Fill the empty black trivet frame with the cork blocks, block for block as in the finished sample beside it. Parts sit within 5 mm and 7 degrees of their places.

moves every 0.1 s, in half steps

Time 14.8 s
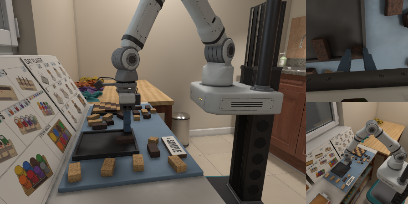C513 R479562409500600500480500598024e521428443

hold
hold
R500488500
R500468500
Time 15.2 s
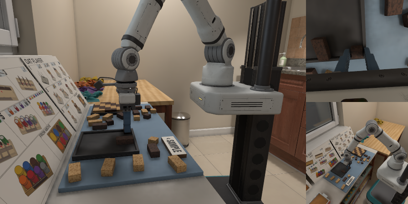C513 R479562409500600500480500598031e522428444

R502456508500494500500
R509462523500482500500
R516474542500472500500
R522482561502466499500
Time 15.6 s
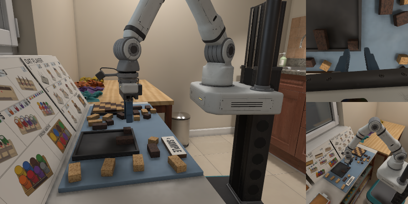C513 R480555413499600500470500595031e525422448

R526488575502464499500
R530494582500462500500
R530500582500462500500
R531500584500462500500
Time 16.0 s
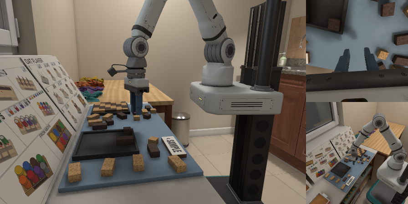C513 R486553429500600500446500584031e528416457

R530500582502464499500
R530500582502464499500
R527506577501464502500
R524514567501462502500
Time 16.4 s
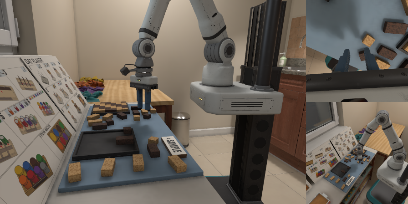C513 R492554445499600500426500567031e530411465

R518522550502466499500
R511530531502476499500
R506528518502486499500
hold
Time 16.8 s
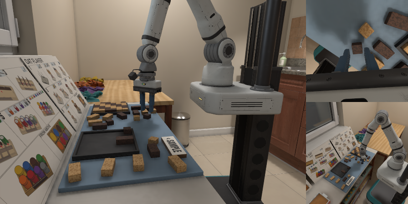C513 R495559453500600500415500553031e526413467

R501504502500498500500
hold
hold
hold
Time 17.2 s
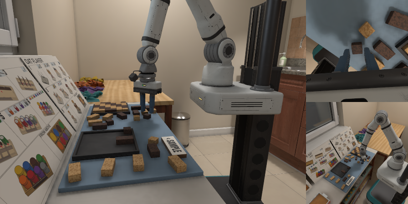C513 R495559453500600500414500552031e525414467

R499510498
R499520498
R499522498
R500516500
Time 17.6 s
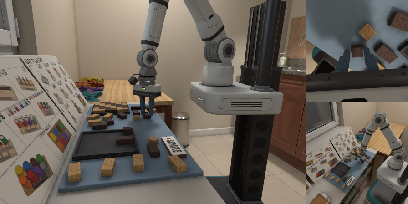C513 R495563453500600500414500552031e523416465

hold
R500502500
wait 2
R500500500500500500469
hold
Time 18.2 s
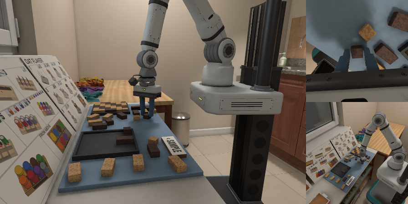C513 R495563453500600500414500552031e522416465

hold
hold
hold
hold
R500486500
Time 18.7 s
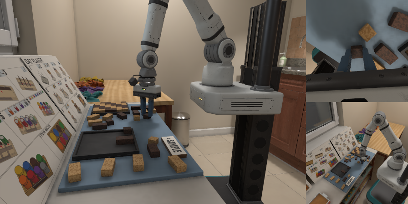C513 R495564453500600500414500552024e522416465

R500460500
R498446489500494500500
R497452472500486500500
R492468444500478500500
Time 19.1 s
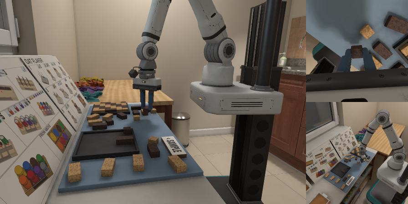C513 R494555450500600500412499548024e529411467

R489480418500474500500
R485488400500472500500
R484496394500470500500
R482498392498470501500
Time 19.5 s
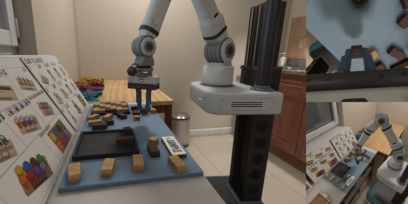C513 R491552432499600501405499530024e531413458

R484500391497472499500
R483500389497472499500
R483500389500470500500
R484500391500470500500
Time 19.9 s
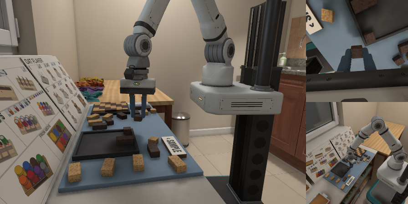C513 R488552409500600500400500510024e530419447

R484500391498472501500
R485506400498472501500
R488510412498472501500
R491516433499474498500
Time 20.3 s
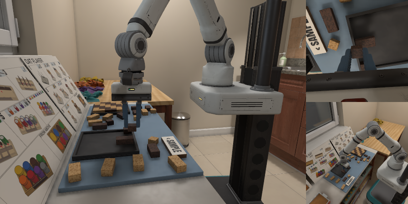C513 R485553389499600500401499489024e529427436

R493520457499480498500
R497520479498488501500
hold
R500502500
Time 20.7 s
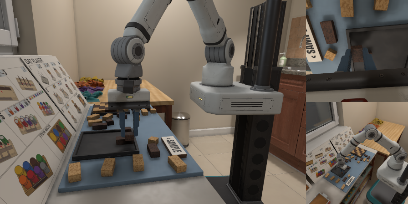C513 R484557383499600500402499480024e528432432

hold
hold
R500506500
R500512500
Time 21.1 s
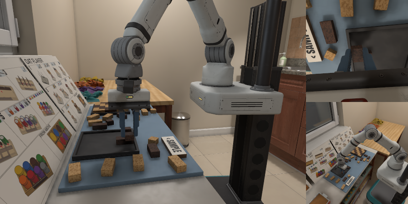C513 R484557383499600500402499480024e528432432

R500522500
R501526502
R501522502
R501514502
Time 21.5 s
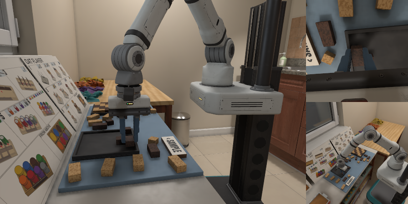C513 R484562383499600500402499480024e526434431

hold
hold
hold
R500500500500500500510
R500500500500500500507
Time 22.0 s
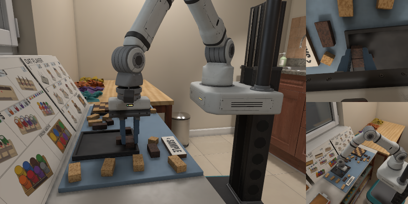C513 R484562383499600500402499480027e526435431

hold
hold
R500488500
R500466500
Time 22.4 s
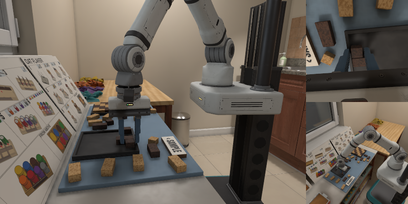C513 R484561383499600500402499480031e526434431

R505458488500502500500
R509468469
R518486440502504499500
R525494413502506499500
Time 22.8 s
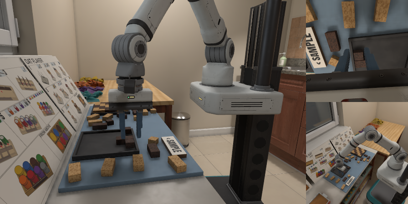C513 R486555375500600500402500482031e529433430

R531500403500506500500
R529506408
R522514431499504498500
R513522455499504498500
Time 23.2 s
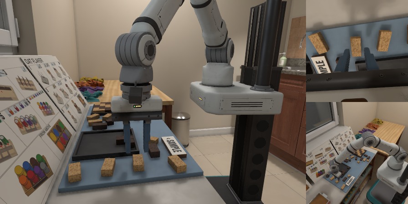C513 R492557358500600501401500485031e532441421

R507522477
hold
R501502497
hold
hold
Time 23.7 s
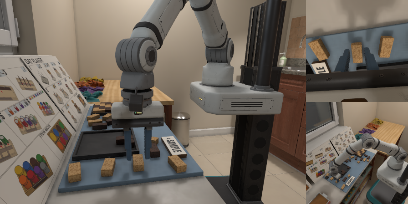C513 R492559356500600500401500486031e532444418

R500510500
R500520500500502500500
R500524500
R500516500
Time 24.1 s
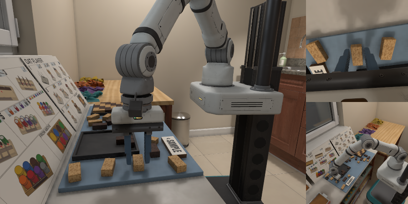C513 R492563356500600500401500487031e532446417

R500506500
hold
hold
R500500500500500500469
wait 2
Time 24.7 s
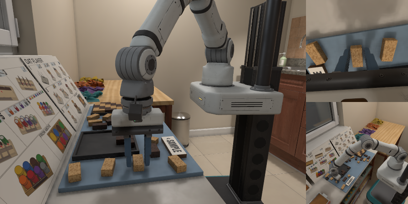C513 R492564356500600500401500487029e532447417

hold
hold
hold
R500486500
